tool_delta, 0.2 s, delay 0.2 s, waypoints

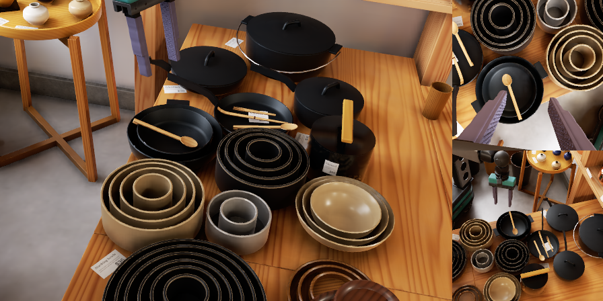R -78 537 911, 18 98 -9, -63 5 -78, 67. Camera 787, 6 63 77, 100 -9 0

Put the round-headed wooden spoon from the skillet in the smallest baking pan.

R520413559510522471479
